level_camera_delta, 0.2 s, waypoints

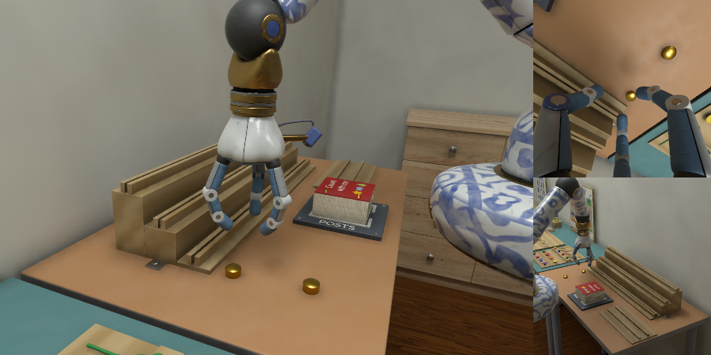R -14 225 494, 0 100 0, -18 0 -98, 52, tips 0 -39 146, 27 15 147, -27 16 147. Base. Camera 301, 1 31 95, 100 -5 0

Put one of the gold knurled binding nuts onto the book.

R482522479499472501493t500505500i498499499m501499499 B500500500
